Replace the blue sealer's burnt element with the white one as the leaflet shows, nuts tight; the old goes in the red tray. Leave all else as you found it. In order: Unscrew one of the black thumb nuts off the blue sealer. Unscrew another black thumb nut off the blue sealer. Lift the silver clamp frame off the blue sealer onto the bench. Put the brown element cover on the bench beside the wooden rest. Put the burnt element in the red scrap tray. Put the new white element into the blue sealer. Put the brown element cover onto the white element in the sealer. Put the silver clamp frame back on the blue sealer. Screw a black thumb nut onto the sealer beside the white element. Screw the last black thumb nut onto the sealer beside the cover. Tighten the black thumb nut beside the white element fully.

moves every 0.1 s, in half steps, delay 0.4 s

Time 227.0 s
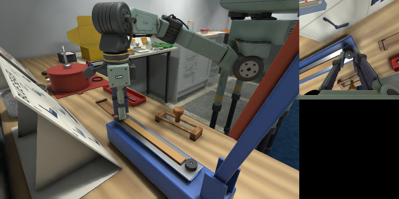C527 R480564355500600500497500600022e521513434

R498500499500612502500e498506500
R498500500500586502500
R498500500500556500500
R498500500498542500500
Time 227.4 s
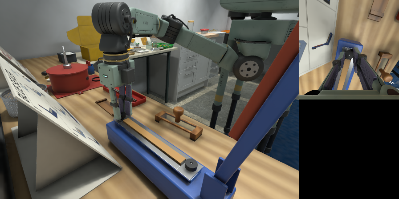C527 R480564354500600500572500569022e521513434

R498500500498540500500
R498500500500540500500
R498500500500536500500
R500500500500488500500
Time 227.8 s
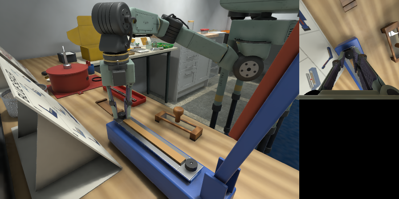C527 R480564354500600500598500519022e521513434

hold
hold
hold
hold
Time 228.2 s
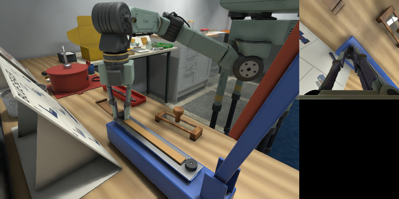C527 R480564354500600500600500496022e521512434

R500500500500514500500
R500500500500528500500
R500500500500536500500
R500500500500534500500
R500500500500522500500
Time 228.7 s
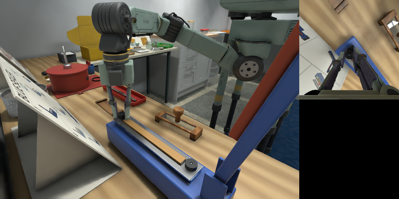C527 R480564354500600500600500506022e521512434

hold
hold
R500500500500502500512
hold
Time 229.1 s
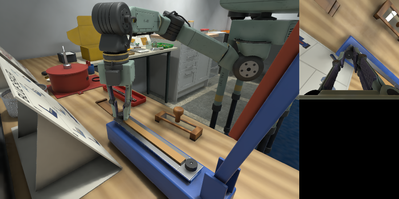C527 R480564354500600500599500483022e522510434

hold
hold
hold
hold
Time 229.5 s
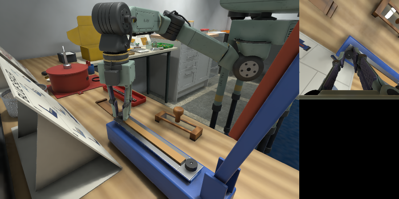C527 R480564354500600500598500481024e522510434

R500480500500494500500
R502456501499482504500
R512440507495454514500e505498528
R520436513494428524500e508506554
R520444515494418533500e506518564
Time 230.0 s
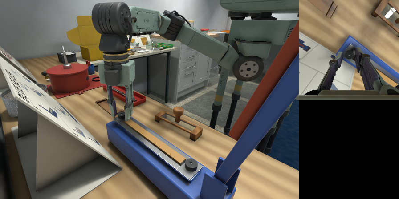C527 R480564355500600500598500481034e522510434

R522450515495420538500e509520566
R523456517501420543500e515514566
R523456519506420546500
R527456518511422545500
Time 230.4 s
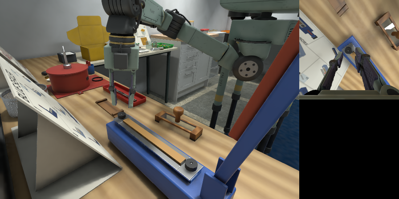C527 R482551356488599494597513520034e524510443

R530456519518422545500
R535454522525422543500
R538454525528428538500
R533468523525446527500
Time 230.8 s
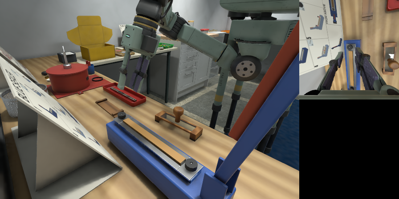C527 R487541360464592482561538569034e529512457

R523488517518466514500
R512498507511484503500
R505500503504496499500
hold
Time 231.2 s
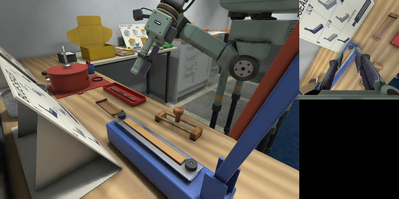C527 R495532365450582474505533594034e534511466

hold
hold
hold
hold
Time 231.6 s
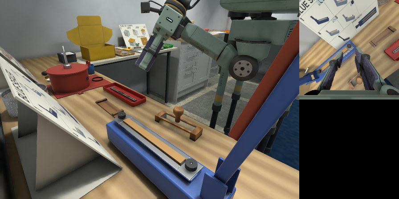C527 R498531366450582474493526596034e535511467

hold
hold
hold
hold
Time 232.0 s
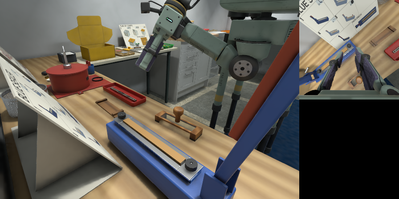C527 R498531366450583474493527596034e534511467

hold
hold
hold
hold
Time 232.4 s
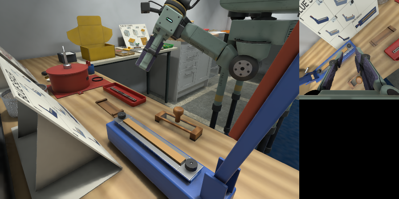C527 R498531366450583474493527596034e534511467

done
